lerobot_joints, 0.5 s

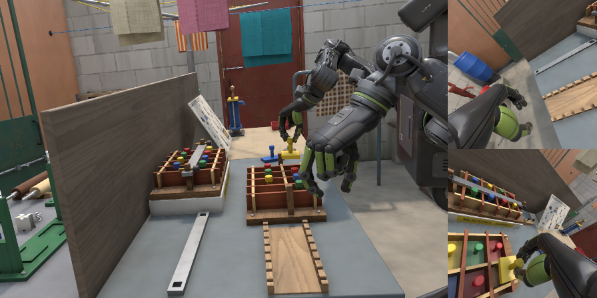R joints 126 31 -107 126 80 -96 119, 416 -127 170, 7 -5 -100, 87 -49 8, 15, tips 16 31 125, 23 61 125, 6 59 126, -10 43 56, -22 42 51. L joints 129 104 -86 129 83 -102 41, 298 448 214, 0 -1 -100, -93 -36 0, 33, tips 15 -23 125, 23 -71 126, 7 -71 125, -10 -40 66, -22 -39 59. Torso joints 281. Base. Camera 304 1047 436, 27 -93 -24, -96 -26 -9
{"right_j1.pos": 126.0, "right_j2.pos": 31.2, "right_j3.pos": -106.7, "right_j4.pos": 126.0, "right_j5.pos": 80.5, "right_j6.pos": -95.9, "right_j7.pos": 119.0, "right_grip.pos": 15, "right_thumb_x.pos": 15.6, "right_thumb_y.pos": 30.6, "right_thumb_z.pos": 124.6, "right_index_x.pos": 23.3, "right_index_y.pos": 61.0, "right_index_z.pos": 125.5, "right_middle_x.pos": 6.1, "right_middle_y.pos": 59.2, "right_middle_z.pos": 125.8, "right_ring_x.pos": -10.4, "right_ring_y.pos": 42.6, "right_ring_z.pos": 55.9, "right_little_x.pos": -22.0, "right_little_y.pos": 42.0, "right_little_z.pos": 50.9, "left_j1.pos": 129.0, "left_j2.pos": 103.8, "left_j3.pos": -85.7, "left_j4.pos": 129.2, "left_j5.pos": 83.4, "left_j6.pos": -102.0, "left_j7.pos": 40.9, "left_grip.pos": 35, "left_thumb_x.pos": 15.1, "left_thumb_y.pos": -22.5, "left_thumb_z.pos": 124.7, "left_index_x.pos": 23.3, "left_index_y.pos": -70.9, "left_index_z.pos": 125.7, "left_middle_x.pos": 6.7, "left_middle_y.pos": -71.0, "left_middle_z.pos": 125.3, "left_ring_x.pos": -9.8, "left_ring_y.pos": -40.1, "left_ring_z.pos": 65.8, "left_little_x.pos": -21.7, "left_little_y.pos": -39.0, "left_little_z.pos": 59.3, "t1.pos": 281.0, "forward.pos": 0.0, "left.pos": 0.0, "turn_left.pos": 0.0}

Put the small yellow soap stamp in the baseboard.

{"right_j1.pos": 123.7, "right_j2.pos": 30.0, "right_j3.pos": -107.6, "right_j4.pos": 127.4, "right_j5.pos": 78.8, "right_j6.pos": -95.5, "right_j7.pos": 122.3, "right_grip.pos": 0, "right_thumb_x.pos": 14.6, "right_thumb_y.pos": 38.6, "right_thumb_z.pos": 122.6, "right_index_x.pos": 23.3, "right_index_y.pos": 58.0, "right_index_z.pos": 124.5, "right_middle_x.pos": 5.7, "right_middle_y.pos": 52.9, "right_middle_z.pos": 123.0, "right_ring_x.pos": -10.7, "right_ring_y.pos": 42.8, "right_ring_z.pos": 55.8, "right_little_x.pos": -21.3, "right_little_y.pos": 41.2, "right_little_z.pos": 51.5, "left_j1.pos": 129.0, "left_j2.pos": 103.8, "left_j3.pos": -85.7, "left_j4.pos": 129.3, "left_j5.pos": 83.4, "left_j6.pos": -102.0, "left_j7.pos": 41.0, "left_grip.pos": 35, "left_thumb_x.pos": 15.1, "left_thumb_y.pos": -22.2, "left_thumb_z.pos": 124.8, "left_index_x.pos": 23.7, "left_index_y.pos": -71.4, "left_index_z.pos": 125.8, "left_middle_x.pos": 6.7, "left_middle_y.pos": -71.1, "left_middle_z.pos": 125.3, "left_ring_x.pos": -9.9, "left_ring_y.pos": -40.1, "left_ring_z.pos": 66.1, "left_little_x.pos": -21.1, "left_little_y.pos": -39.7, "left_little_z.pos": 58.5, "t1.pos": 281.0, "forward.pos": 0.0, "left.pos": 0.0, "turn_left.pos": 0.0}
